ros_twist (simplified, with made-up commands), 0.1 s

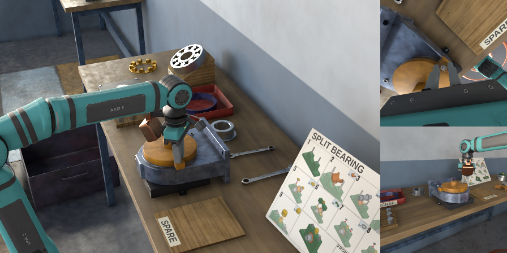R 495 -17 134, 0 0 -100, -78 -62 0, 21. Camera -222 -1222 1054, 46 73 -50, 83 -56 -5

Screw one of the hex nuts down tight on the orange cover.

twist: {linear: {x: 0.002, y: 0.011, z: 0.000}, angular: {x: 0.01, y: 0.00, z: 1.64}}
gripper: {position: 0.000}
